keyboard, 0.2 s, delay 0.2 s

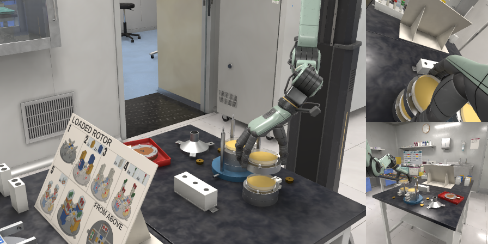R 241 622 1208, 1 100 -6, -99 0 -12, 100, tips 20 -1 149, 27 117 150, 4 118 150, -16 112 145. Base. Camera 749, 0 38 92, 100 0 0

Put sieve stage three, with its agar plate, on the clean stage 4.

> a9 r33 w28 x15 thumb -2 0 -1
